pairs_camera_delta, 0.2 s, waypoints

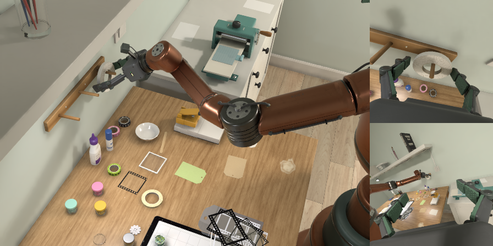R 653 -407 1570, -100 7 -5, -8 -60 79, 138. L -271 -157 1525, -79 18 58, 34 -65 68, 120. Camera 1260, 6 -71 -70

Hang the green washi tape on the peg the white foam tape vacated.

R: position x=+0 y=+0 z=+0 | L: position x=+29 y=+5 z=-13 rotation rx=+0.4 ry=-0.5 rz=+0.3
